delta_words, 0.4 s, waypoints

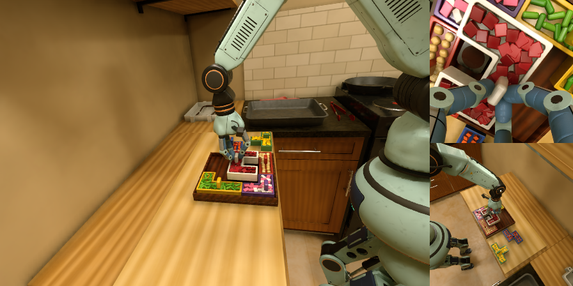R 29 337 554, 12 99 -3, -97 13 20, 8, tips 0 -17 147, 7 7 143, -7 7 143. Base. Camera 439, -5 46 89, 99 11 0

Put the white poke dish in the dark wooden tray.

R down 2 away 2 tipnear 1 tipright 1 close 8t500510495i495494497m504495497 B500500500
